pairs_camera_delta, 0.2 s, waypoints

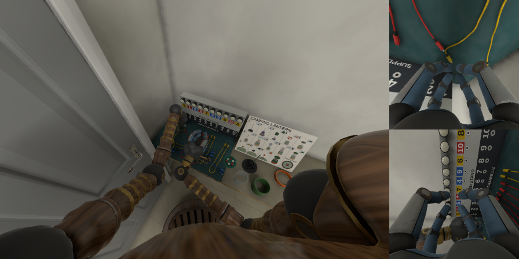R 49 37 869, 44 -73 52, -64 16 76, 36, tips 0 -28 179, 28 0 179, 0 28 178, -27 0 179. L -119 -59 1113, 1 23 97, -71 68 -16, 18, tips 0 19 179, 19 0 179, 0 -19 179, -19 0 179. Base. Head -10 54. Camera 946, 0 -58 -81

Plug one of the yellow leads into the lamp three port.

R: position x=+0 y=+0 z=+0 rotation rx=-0.1 ry=-0.1 rz=+0.0 grip=-1 thumb thumb_x=+0 thumb_y=+0 thumb_z=+0 index index_x=+1 index_y=+0 index_z=+0 middle middle_x=+0 middle_y=+0 middle_z=+0 ring ring_x=+0 ring_y=+0 ring_z=+0 | L: position x=-1 y=+1 z=+0 rotation rx=-0.1 ry=-5.0 rz=-6.5 grip=+1 thumb thumb_x=+0 thumb_y=+0 thumb_z=+0 index index_x=+0 index_y=+0 index_z=+0 middle middle_x=+0 middle_y=+0 middle_z=+0 ring ring_x=+0 ring_y=+0 ring_z=+0 | head pan=+0.0 tilt=-0.1
